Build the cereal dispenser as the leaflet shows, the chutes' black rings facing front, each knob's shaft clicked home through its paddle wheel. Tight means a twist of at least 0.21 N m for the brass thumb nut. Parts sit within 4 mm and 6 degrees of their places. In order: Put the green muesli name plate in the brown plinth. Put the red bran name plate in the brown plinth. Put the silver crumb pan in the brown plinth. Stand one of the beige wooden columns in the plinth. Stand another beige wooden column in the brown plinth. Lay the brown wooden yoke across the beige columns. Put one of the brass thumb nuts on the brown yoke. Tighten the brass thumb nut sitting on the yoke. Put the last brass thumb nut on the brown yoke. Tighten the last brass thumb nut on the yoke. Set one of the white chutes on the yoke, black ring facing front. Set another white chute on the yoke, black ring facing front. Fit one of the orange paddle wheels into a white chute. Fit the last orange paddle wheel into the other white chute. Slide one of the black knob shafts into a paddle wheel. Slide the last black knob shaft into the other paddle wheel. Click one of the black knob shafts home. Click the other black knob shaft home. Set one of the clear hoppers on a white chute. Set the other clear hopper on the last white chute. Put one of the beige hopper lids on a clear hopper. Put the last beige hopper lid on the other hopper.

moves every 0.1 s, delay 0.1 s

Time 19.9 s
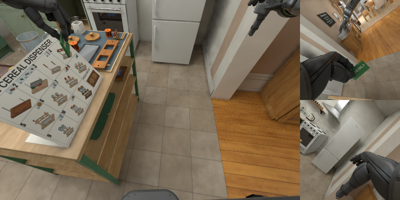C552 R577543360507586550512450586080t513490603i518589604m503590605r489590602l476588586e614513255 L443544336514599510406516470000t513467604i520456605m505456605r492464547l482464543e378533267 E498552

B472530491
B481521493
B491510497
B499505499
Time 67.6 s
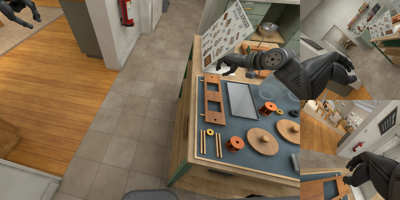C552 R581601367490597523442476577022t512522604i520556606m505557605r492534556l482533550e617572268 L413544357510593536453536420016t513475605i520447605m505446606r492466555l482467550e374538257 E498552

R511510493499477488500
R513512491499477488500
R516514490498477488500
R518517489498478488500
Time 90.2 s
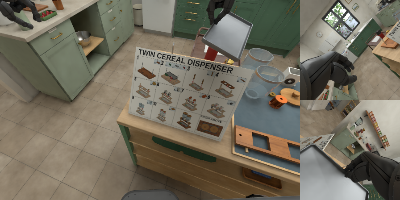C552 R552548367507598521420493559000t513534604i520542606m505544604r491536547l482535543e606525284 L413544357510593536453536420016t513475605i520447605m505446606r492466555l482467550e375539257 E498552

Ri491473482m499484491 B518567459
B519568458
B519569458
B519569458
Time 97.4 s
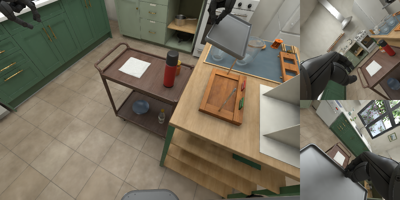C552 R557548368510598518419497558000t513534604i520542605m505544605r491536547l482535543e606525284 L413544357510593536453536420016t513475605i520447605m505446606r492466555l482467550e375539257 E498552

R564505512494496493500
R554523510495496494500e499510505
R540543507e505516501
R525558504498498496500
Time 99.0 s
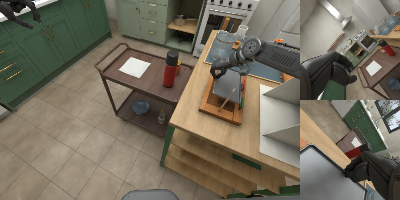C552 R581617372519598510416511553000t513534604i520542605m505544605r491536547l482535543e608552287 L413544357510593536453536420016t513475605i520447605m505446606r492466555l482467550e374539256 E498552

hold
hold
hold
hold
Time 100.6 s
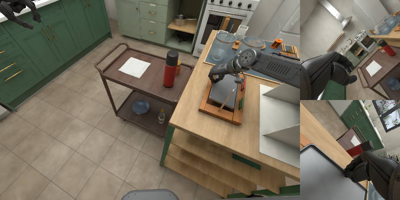C552 R581623372518597514418507556000t513534604i520542605m505544605r491536547l482535543e609555286 L413544357510593536453536420016t513475605i520447605m505446606r492466555l482467550e374539257 E498552

hold
hold
R500500499
R500503499501500499500
R500505499
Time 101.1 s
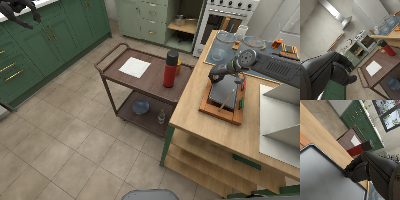C552 R582623373518597514418507556000t513534604i520542605m505544605r491536547l482535543e609555286 L413544357510593536453536420016t513475605i520447605m505446606r492466555l482467550e374539257 E498552

R500506499
R500506499
R500506498
R500506498
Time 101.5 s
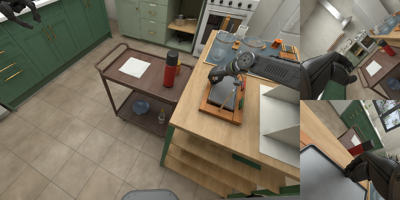C552 R582626373518597515418507556000t513534604i520542605m505544605r491536547l482535543e609557286 L413544357510593536453536420016t513475605i520447605m505446606r492466555l482467550e374539257 E498552

R500506498
R500506498
R502505498
R503503497499500498500
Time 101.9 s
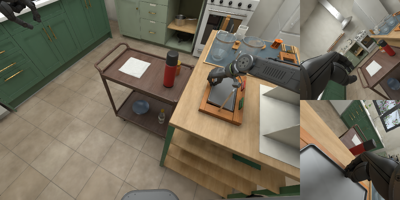C552 R582628372518597515418507556000t513534604i520542605m505544605r491536547l482535543e608558286 L413544357510593536453536420016t513475605i520447605m505446606r492466555l482467550e374539257 E498552

R503503497498500497500
R501504498497500495500
R499505499497500494500
R499505499
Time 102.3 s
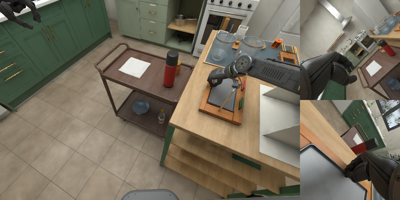C552 R582630372522597512418512556000t513534604i520542605m505544605r491536547l482535543e607558287 L413544357510593536453536420016t513475605i520447605m505446606r492466555l482467550e374539257 E498552

hold
R500501499499500498500t509544464i491475484
hold
R500499499500500500500
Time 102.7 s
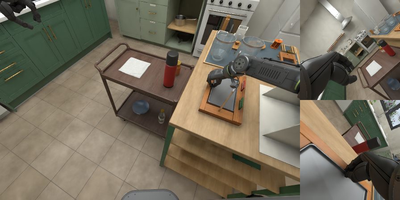C552 R582630372524596511418514556000t513533604i520542605m505544605r491536547l482535543e607558289 L413544357510593536453536420016t513475605i520447605m505446606r492466555l482467550e374539257 E498552

hold
hold
hold
hold
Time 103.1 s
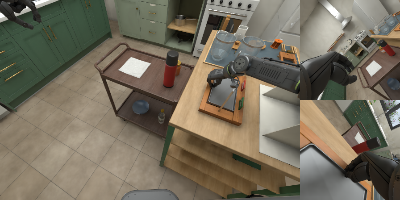C552 R582630372524596512418513556000t512534604i520542605m505544605r491536547l482535543e607558288 L413544357510593536453536420016t513475605i520447605m505446606r492466555l482467550e374539257 E498552

hold
R501500499501500501500t505532481i494483491m499488493
Rt501509497i499496498m500497498
Rt500499500i500501500m500501500
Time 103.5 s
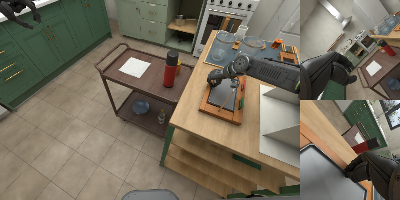C552 R582630372523597512418512556000t512533604i521542605m504544605r491536547l482535543e607558288 L413544357510593536453536420016t513475605i520447605m505446606r492466555l482467550e375539257 E498552

Rt501499500i500502500m501501500
R501500498t500499499i500502500m500502500
Rt500498499i500503500m501502499
Rt500494500i500509500m501507500r500500501l500500501
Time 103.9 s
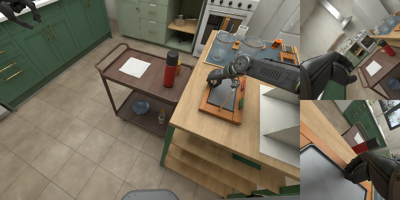C552 R583630372523597512418512556002t512530604i520544605m505547605r491536547l482535543e607558288 L413544357510593536453536420016t513475605i520447605m505446606r492466555l482467550e375539257 E498552

Rt500494501i500513500m500509500r500499504l501498502
Ri500513500m500505500r500499503l500498504
Ri499512500r500499505l500499503
Ri499509501r500499504
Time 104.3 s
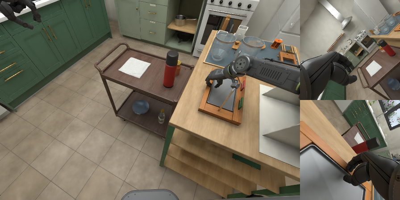C552 R583630372523597512418512556017t512525605i520554604m506554605r491535551l482533546e607558288 L413544357510593536453536420016t513475605i520447605m505446606r492466555l482467550e374539257 E498552

Rr500499504l501500501
Ri500504502r500500502l501500501
Rl500500501
Ri501503502r500500501l500500501
Ri501503502l500500501
Ri501502502l500500501
R499498499l500500501
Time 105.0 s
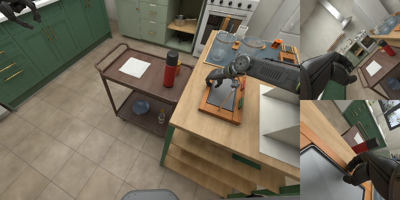C552 R583630372523597513418512556017t512524605i519555605m506554605r492534556l482533549e607558288 L413544357510593536453536420016t513475605i520447605m505446606r492466555l482467550e375539257 E498552

R498486496i502502501
R497472494l501500501
R502458493500504501500i501499500
R508451493500509504500t500501500i500497499
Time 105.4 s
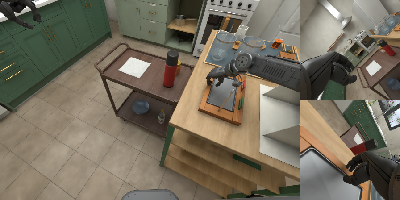C552 R582623371523597512419512557018t512524605i521557606m506554605r492534556l482533550e609555285 L413544357510593536453536420016t513475605i520447605m505446606r492466555l482467550e374539257 E498552

R518448494501514506500i499497499
R526448496501518508500e514480481
R531448497501521509500
R533449497501522509500
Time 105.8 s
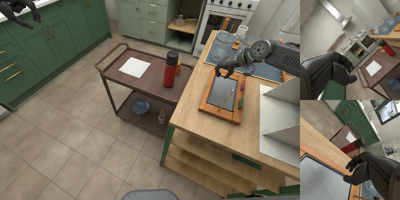C552 R589607370517598510429505571016t512525605i520554605m506554605r492534556l482533550e614548279 L413544357510593536453536420016t513475605i520447605m505446606r492466555l482467550e374539257 E498552

R533448496501522509500
R533448496502522509500
R533448496502522510500
R533448496502522510500
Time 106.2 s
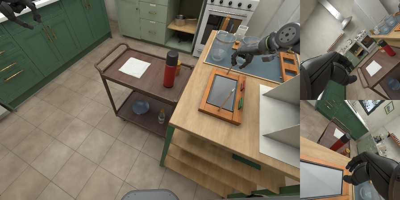C552 R599590369509599508448498586016t512525605i520554605m506554605r492534556l482533550e618545273 L413544357510593536453536420016t513475605i520447605m505446606r492466555l482467550e374539257 E498552

R533448496501522509500
R533449496501523509500
R533449496501523509500e502486493
R533448496502523509500e501485494
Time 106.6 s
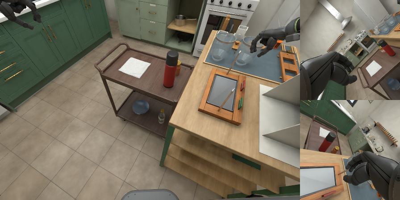C552 R609574368501600508472492596016t512525605i520554605m506554605r492534556l482533550e620541269 L413544357510593536453536420016t513475605i520447605m505446606r492466555l482467550e374539257 E498552

R533448496502522509500
R530453496501520508500
R520467497501514506500
hold
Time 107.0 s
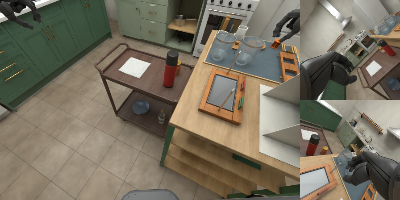C552 R618559367493599510494489599016t512525605i520554605m506554605r492534556l482533550e620537268 L413544357510593536453536420016t513475605i520447605m505446606r492466555l482467550e374539257 E498552

R504493499
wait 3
Rt500499500
Rt500494501i500507502m499495497
Rt500483502i498519502m498486485
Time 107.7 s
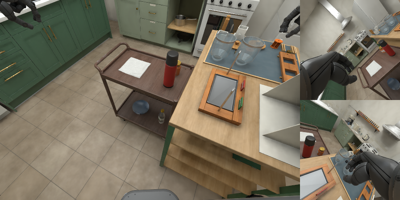C552 R620558367493599511497489599016t512525605i520554606m506554605r492534556l482533550e620537268 L413544357510593536453536420016t513475605i520447605m505446606r492466555l482467550e374539257 E498552

Rt500472500i496528500m499483471
Rt501472498i496526497m501489466
Rt501481497i495516496
hold
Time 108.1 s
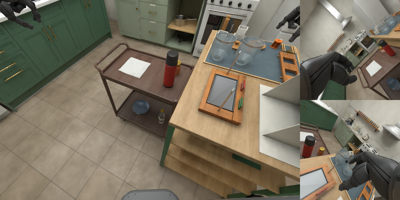C552 R620558367493599511497489599052t513495605i516585605m505536570r492534556l482533550e620537268 L413544357510593536453536420016t513475605i520447605m505446606r492466555l482467550e374539257 E498552

Rt500496499m500500496
Rm500501497
B499499500
B496496503
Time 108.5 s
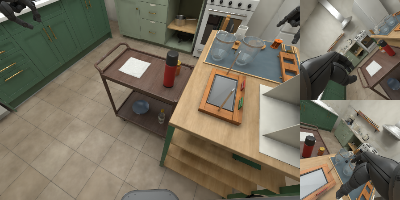C552 R620558367493599511497489599060t513489603i513587605m505537563r492534556l482533550e620537268 L413544357510593536453536420016t513475605i520447605m505446606r492466555l482467550e374539257 E498552

R500499498 B492489508
B486482512
B481475516
B476469521
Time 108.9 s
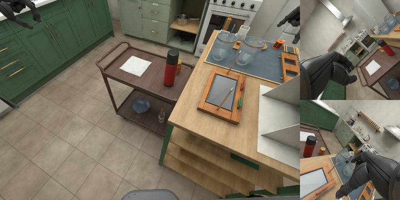C552 R620558367493599511497489599060t513489603i513587605m505537563r492534556l482533550e621537266 L413544356510593536453536420016t513475605i520447605m505446606r492466555l482467550e375539256 E498552

B472464525
B468459528
B465454531
B463451533
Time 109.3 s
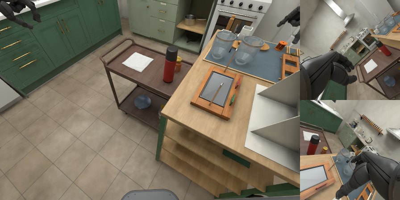C552 R620557367493599511497489599060t513489603i513587605m505537563r492534556l482533550e621537267 L413544357510593536453536420016t513475605i520447605m505446606r492466555l482467550e375539257 E498552

B461448535
B459446536
B459445537
B459445537
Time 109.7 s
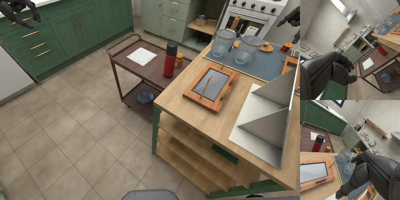C552 R620558367493599511497489599060t513489603i513587605m505537563r492534556l482533550e620537268 L413544357510593536453536420016t513475605i520447605m505446606r492466555l482467550e374539257 E498552

B459445537
B460447536
B462450534
B465453531
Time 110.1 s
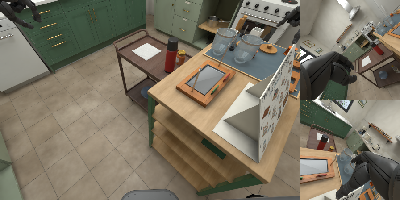C552 R619558368492599511497489599060t513489603i513587605m505537563r492534556l482533550e619537268 L413544357510593536453536420016t513475605i520447605m505446606r492466555l482467550e374539258 E498552

B468457529
B471463526
B475469522
B480474517
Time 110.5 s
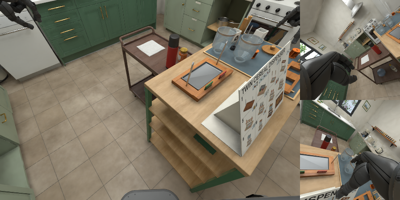C552 R619558368492599511497489599060t513489603i513587605m505537563r492534556l482533550e619537269 L413544357510593536453536420016t513475605i520447605m505446606r492466555l482467550e374539258 E498552

B485480513
B490487509
B495494504
B497496502
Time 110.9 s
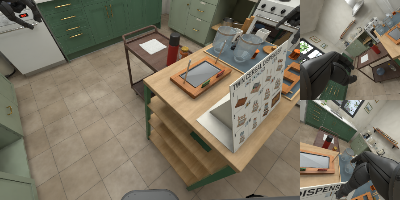C552 R619558368492599511497489599060t513489603i513587605m505537563r492534556l482533550e619537269 L413544357510593536453536420016t513475605i520447605m505446606r492466555l482467550e373539258 E498552

B496493504
B493486509
B489479513
B486472516
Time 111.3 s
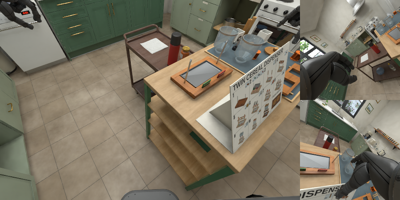C552 R620557367493599511497489599060t513489603i513587605m505537563r492534556l482533550e621537267 L413545356510593536453536420016t513475605i520447605m505446606r492466555l482467550e376539256 E498552

B483466520
B480461523
B478456526
B476451529
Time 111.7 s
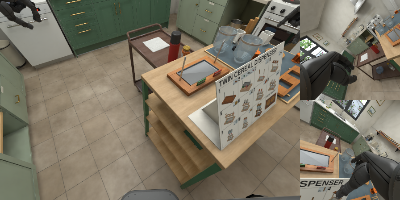C552 R620558367493599511497489599060t513489603i513587605m505537563r492534556l482533550e620537267 L413544357510593536453536420016t513475605i520447605m505446606r492466555l482467550e375539257 E498552

B474446532
B472443534
B471440535
B470438536
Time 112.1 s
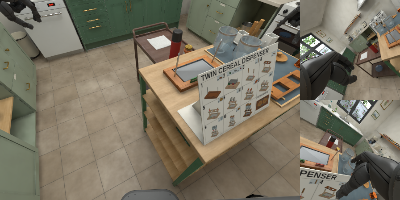C552 R620558367493599511497489599060t513489603i513587605m505537563r492534556l482533550e620537268 L413544357510593536453536420016t513475605i520447605m505446606r492466555l482467550e375539257 E498552

B470437537
B470437538
B470437537
B470437537
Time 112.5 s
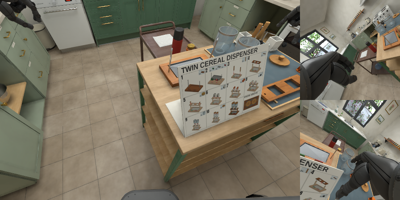C552 R619558367493599511497489599060t513489603i513587605m505537563r492534556l482533550e620537268 L413544357510593536453536420016t513475605i520447605m505446606r492466555l482467550e374539257 E498552

B471439536
B472442534
B473445532
B475449530
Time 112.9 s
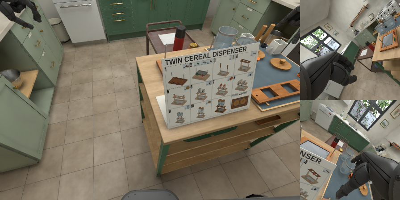C552 R619558368492599511497489599060t513489603i513587605m505537563r492534556l482533550e619537268 L413544357510593536453536420016t513475605i520447605m505446606r492466555l482467550e374539258 E498552

B477453528
B479458525
B482464522
B485470518
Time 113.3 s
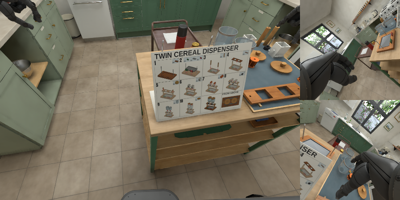C552 R619558368492599511497489599060t513489603i513587605m505537563r492534556l482533550e619537268 L413544357510593536453536420016t513475605i520447605m505446606r492466555l482467550e374539258 E498552

B488476514
B491483510
B494489506
B497495503
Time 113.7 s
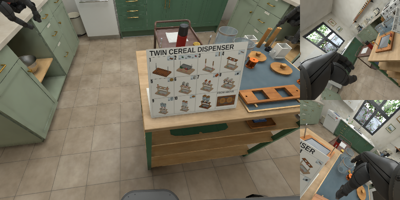C552 R619558368492599511497489599060t513489603i513587605m505537563r492534556l482533550e619537268 L413544357510593536453536420016t513475605i520447605m505446606r492466555l482467550e374539257 E498552

B500496502
B500492504
B499486508
B499479512
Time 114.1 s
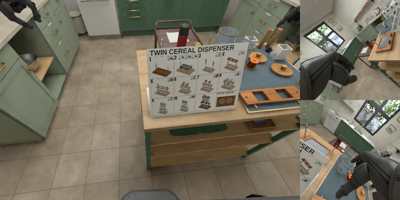C552 R620557367493599511497489599060t513489603i513587605m505537563r492534556l482533550e621537267 L413545357510593536453536420016t513475605i520447605m505446606r492466555l482467550e376539257 E498552

B499473514
B499467517
B498462520
B498457523
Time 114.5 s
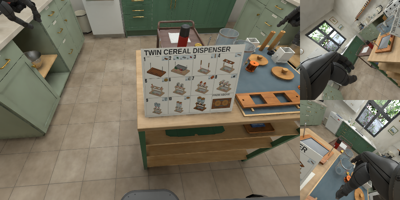C552 R620558367493599511497489599060t513489603i513587605m505537563r492534556l482533550e620537268 L413544357510593536453536420016t513475605i520447605m505446606r492466555l482467550e375539257 E498552

B499452525
B499448528
B498444530
B498441531
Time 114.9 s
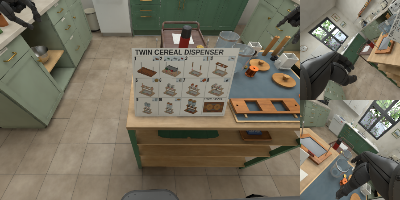C552 R620558367493599511497489599060t513489603i513587605m505537563r492534556l482533550e620537268 L413544357510593536453536420016t513475605i520447605m505446606r492466555l482467550e375539257 E498552

B499438532
B499436534
B498434535
B498433536
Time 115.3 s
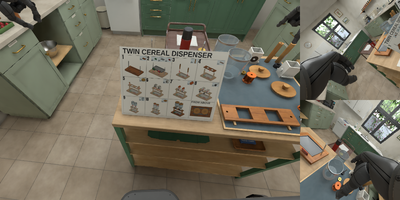C552 R620558367493599511497489599060t513489603i513587605m505537563r492534556l482533550e620537268 L413544357510593536453536420016t513475605i520447605m505446606r492466555l482467550e375539257 E498552

B499433536
B499432536
B499432536
B499434535
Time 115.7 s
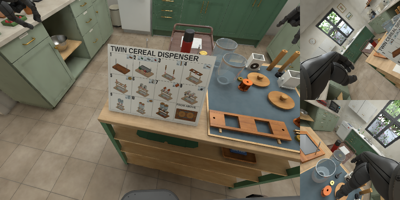C552 R619558368493599511497489599060t513489603i513587605m505537563r492534556l482533550e620537268 L413544357510593536453536420016t513475605i520447605m505446606r492466555l482467550e374539257 E498552

B498436534
B498438533
B498440532
B499443530
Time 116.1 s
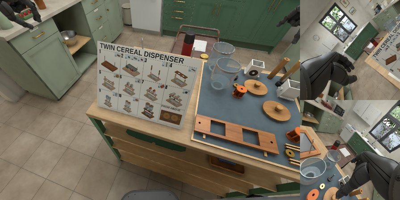C552 R619558367492599511497489599060t513489603i513587605m505537563r492534556l482533550e619537268 L413544357510593536453536420016t513475605i520447605m505446606r492466555l482467550e374539257 E498552

B499447528
B499452526
B498456523
B498461521
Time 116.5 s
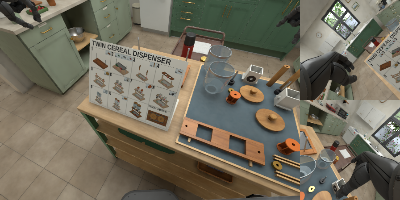C552 R619558367492599511497489599060t513489603i513587605m505537563r492534556l482533550e619537268 L413544357510593536453536420016t513475605i520447605m505446606r492466555l482467550e374539257 E498552

B499466518
B499472515
B499477512
B499483509
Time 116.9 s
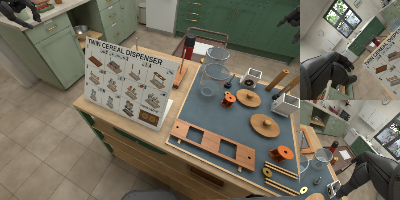C552 R619558367492599511497489599060t513489603i513587605m505537563r492534556l482533550e619537268 L413544357510593536453536420016t513475605i520447605m505446606r492466555l482467550e374539257 E498552

B499489506
hold
hold
hold
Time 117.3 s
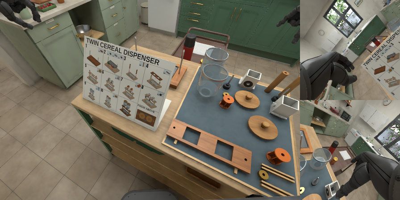C552 R619558367492599511497489599060t513489603i513587605m505537563r492534556l482533550e619537268 L413544357510593536453536420016t513475605i520447605m505446606r492466555l482467550e374539257 E498552

hold
hold
hold
hold
